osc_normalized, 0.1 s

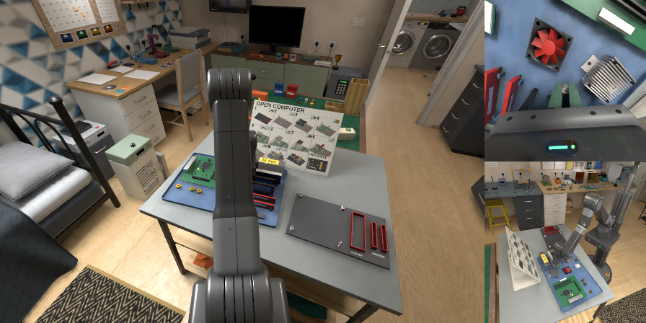R 624 -45 19, 0 0 -100, 98 21 0, 12. Base. Camera -83 -2 744, 76 -2 -65, -3 -100 0

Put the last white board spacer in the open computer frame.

[-0.001, 0.000, 0.031, 0.000, 0.000, 0.000, 1.00, 0.000, 0.000, 0.000]
